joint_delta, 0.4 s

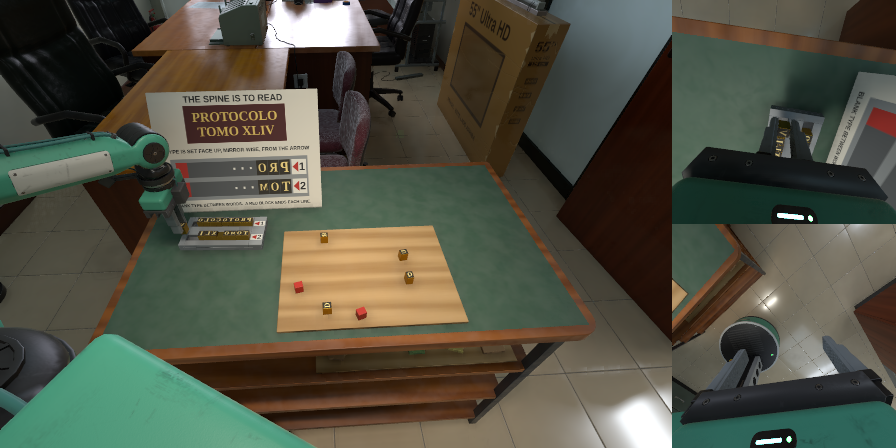R joints 154 79 -131 123 -69 103 -138, 404 -413 325, 0 0 -100, 0 -100 0, 110. L joints 65 88 -78 100 87 -78 -52, 457 593 65, -1 0 -100, 90 43 -1, 17. Torso joints 558. Base. Head 25 45. Camera 127 35 602, 64 30 -71, 42 -91 0

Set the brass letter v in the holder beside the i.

L498495500502497501508494 B500500500
